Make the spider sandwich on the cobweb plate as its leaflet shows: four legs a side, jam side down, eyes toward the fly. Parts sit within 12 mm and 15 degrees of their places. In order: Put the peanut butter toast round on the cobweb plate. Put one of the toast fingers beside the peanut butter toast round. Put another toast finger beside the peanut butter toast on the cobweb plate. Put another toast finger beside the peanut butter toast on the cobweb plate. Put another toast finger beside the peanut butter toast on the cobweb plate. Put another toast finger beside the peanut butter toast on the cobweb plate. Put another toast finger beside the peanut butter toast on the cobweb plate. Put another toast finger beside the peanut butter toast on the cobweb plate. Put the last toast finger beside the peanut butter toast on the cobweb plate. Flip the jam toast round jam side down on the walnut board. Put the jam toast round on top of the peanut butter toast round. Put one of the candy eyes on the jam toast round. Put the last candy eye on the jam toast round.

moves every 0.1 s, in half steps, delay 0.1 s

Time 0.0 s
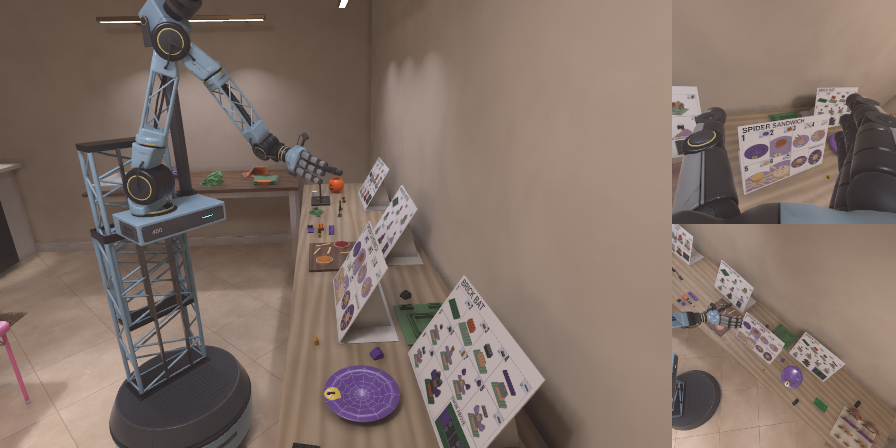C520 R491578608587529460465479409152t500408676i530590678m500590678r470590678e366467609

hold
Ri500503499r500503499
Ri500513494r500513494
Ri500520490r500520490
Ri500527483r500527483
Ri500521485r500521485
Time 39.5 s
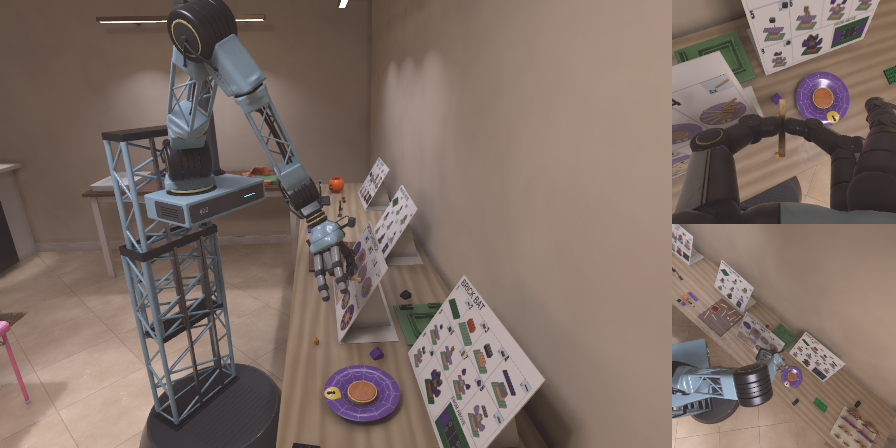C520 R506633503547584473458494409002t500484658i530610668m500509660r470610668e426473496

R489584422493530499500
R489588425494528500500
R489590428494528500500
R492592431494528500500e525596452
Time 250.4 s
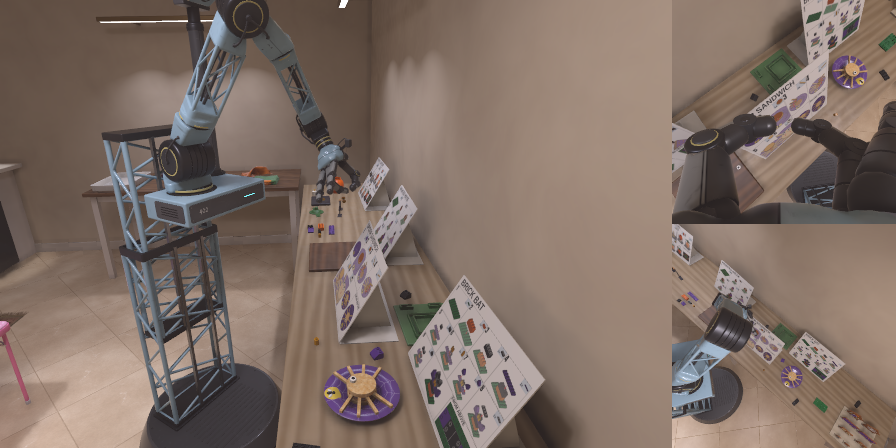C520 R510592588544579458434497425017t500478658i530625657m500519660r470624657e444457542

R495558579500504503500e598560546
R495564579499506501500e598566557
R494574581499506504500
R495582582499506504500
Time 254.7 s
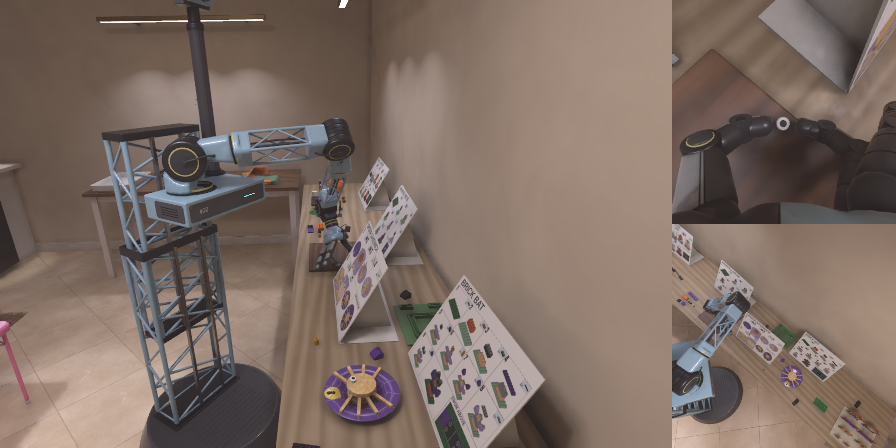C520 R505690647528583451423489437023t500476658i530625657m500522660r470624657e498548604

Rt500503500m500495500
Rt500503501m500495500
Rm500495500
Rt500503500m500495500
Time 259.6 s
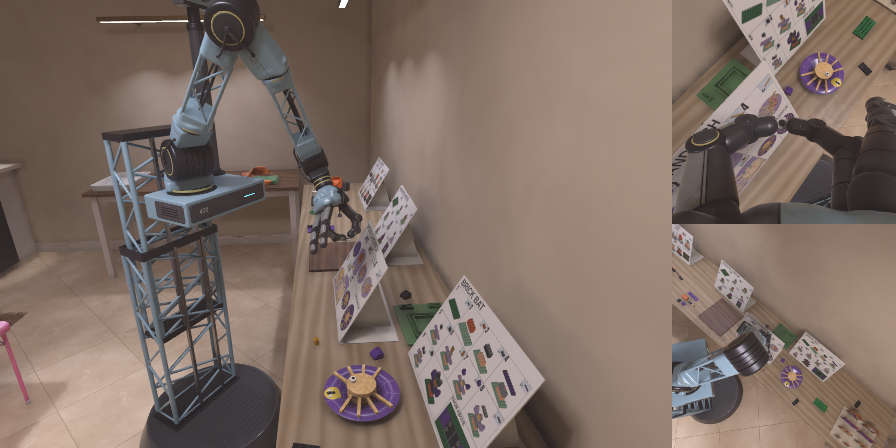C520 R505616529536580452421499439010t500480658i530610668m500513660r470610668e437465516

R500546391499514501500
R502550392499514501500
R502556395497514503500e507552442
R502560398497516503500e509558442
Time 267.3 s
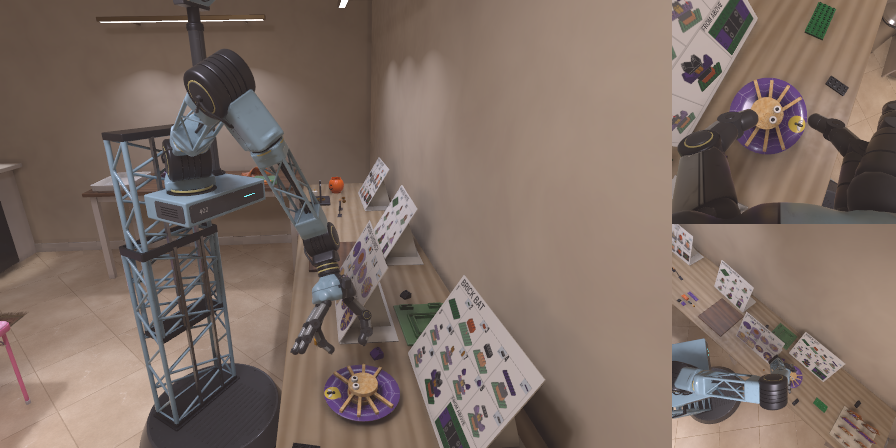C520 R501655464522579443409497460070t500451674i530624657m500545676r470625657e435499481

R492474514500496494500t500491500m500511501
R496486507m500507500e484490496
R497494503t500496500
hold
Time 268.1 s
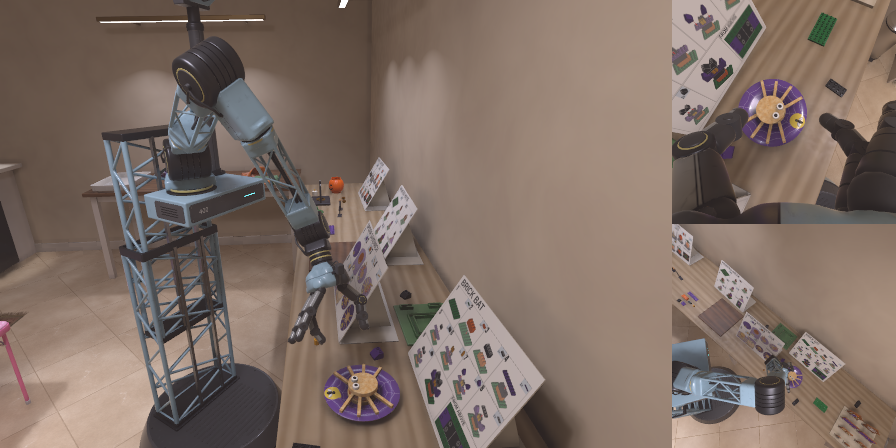C520 R499649468527578443410500456099t500438676i530624657m500560678r470625657e431494481

hold
hold
hold
hold
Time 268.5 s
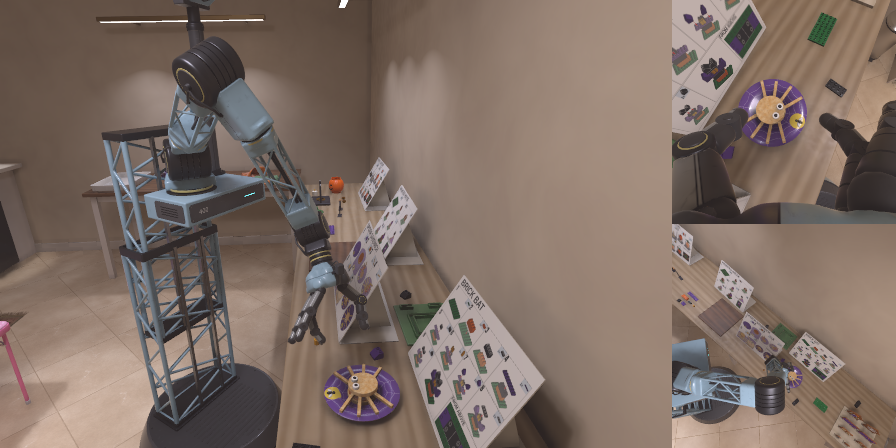C520 R499649468527578443410500456099t500438676i530624657m500560678r470625657e431494481

done
